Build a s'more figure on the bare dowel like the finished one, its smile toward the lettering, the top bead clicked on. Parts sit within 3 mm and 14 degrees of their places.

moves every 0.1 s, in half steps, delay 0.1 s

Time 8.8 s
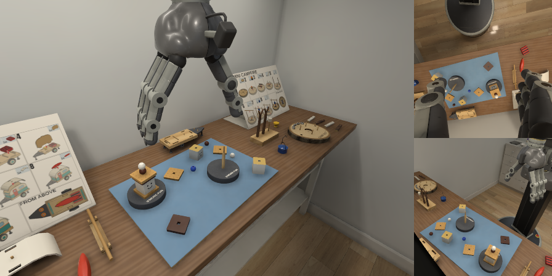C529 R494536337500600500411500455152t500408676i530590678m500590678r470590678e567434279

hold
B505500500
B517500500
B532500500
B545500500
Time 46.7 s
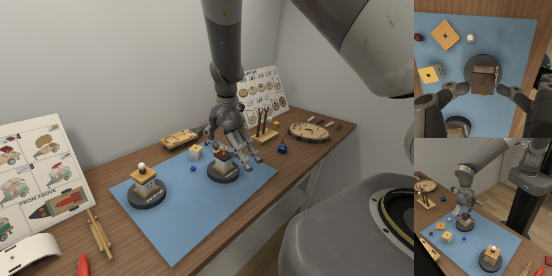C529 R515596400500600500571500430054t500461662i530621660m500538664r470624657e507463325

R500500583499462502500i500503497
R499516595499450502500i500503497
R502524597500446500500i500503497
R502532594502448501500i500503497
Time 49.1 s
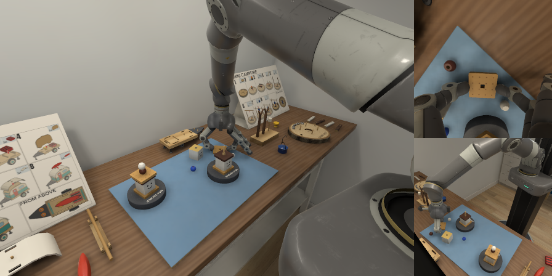C529 R514618437500600500599500490051t500461662i530623659m500536664r470623658e515489358

R500502500i500493506r500492506
R500496500i500492506m500496498r500492506
R500490500
R500482500i500497502r500493505
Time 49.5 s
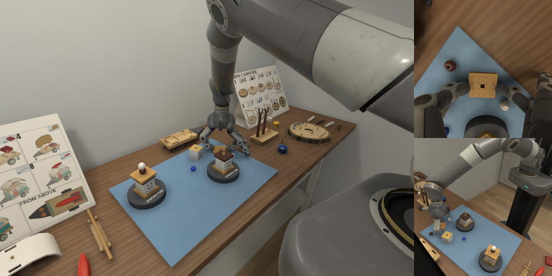C529 R514617437500600500599500490049t500462662i530616664m500535664r470615665e515489358

R500476500t500502499i500496502m500497499r500494504
R500470500t500503498i500494504m500496498r500493504
R500470500i500492505r500493504
R500480500t500504498i500492505m500495497r500492504
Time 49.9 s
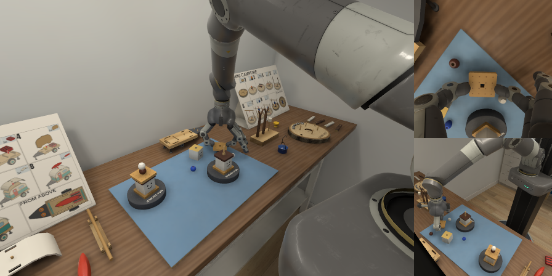C529 R514612437500600500599500490047t500463661i530609669m500533662r470606671e515486357

Ri500493504r500492504
Ri500494503r500493503
Rt500504498i500495502r500495503
R500496497i500496502
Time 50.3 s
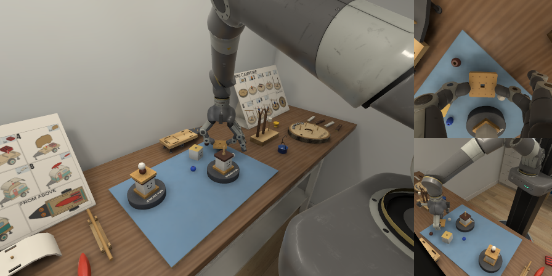C529 R514610437500600500599500490047t500463660i530600674m500534662r470597675e515484356

R501484488500494500500i500495502r500498501
R501468474500486500500
R502452460500476500500
R501440450500468500500
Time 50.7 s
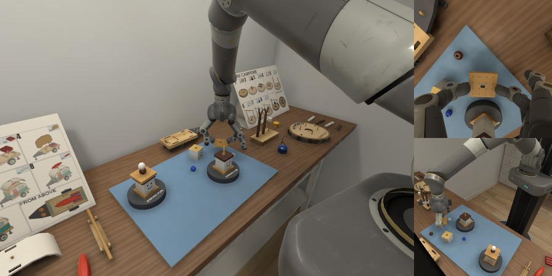C529 R514605433500600500600500497048t500463660i530595676m500534662r470595676e516480354

R501432440498460499500
R501428432498452499500
R501426430498448499500
R503428426498448499500
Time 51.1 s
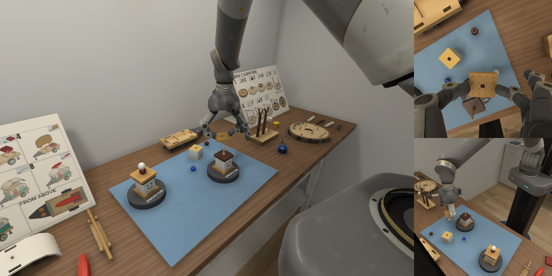C529 R515590420500600501596500530048t500463660i530595676m500534662r470595676e520463342

R503436423498450499500
R501452422498454499500
R501490437498464499500
R501528457497474498500
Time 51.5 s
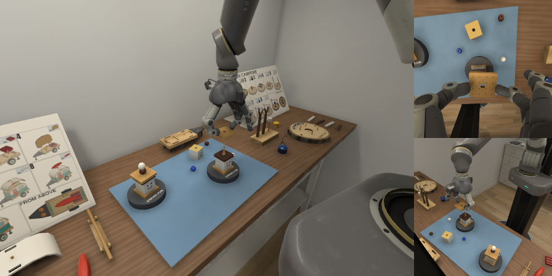C529 R515578403500600501579499562048t500463660i530595676m500534662r470595676e529448328

R499542480496486499500
R499534494
R503518500500500500500
hold
